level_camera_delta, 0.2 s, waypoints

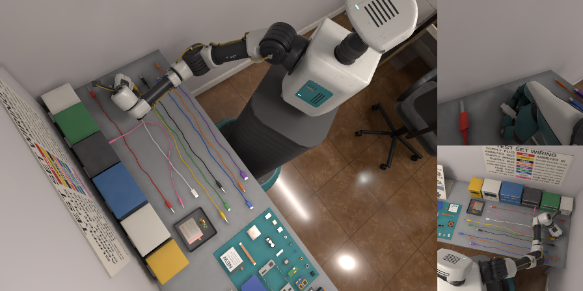R -247 1122 587, -41 91 8, 18 -1 98, 11, tips 18 25 106, 19 57 108, 6 43 74, -10 40 66, -21 39 60. Base. Camera 1118, 18 94 30, 98 -18 0

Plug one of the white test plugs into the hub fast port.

R501503499500500500494t499506499i500495497m500500499r500500498l500500498 B500500500
